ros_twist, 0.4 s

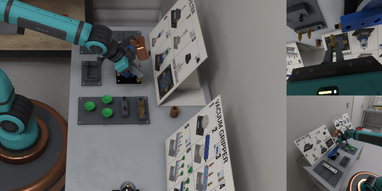R 569 -106 116, 67 -4 -74, 5 100 -1, 10. Camera 342 -1339 1370, 13 66 -74, 99 -12 7

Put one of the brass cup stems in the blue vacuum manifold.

twist: {linear: {x: -0.027, y: 0.224, z: 0.008}, angular: {x: 0.00, y: 0.00, z: 0.00}}
gripper: {position: 0.000}
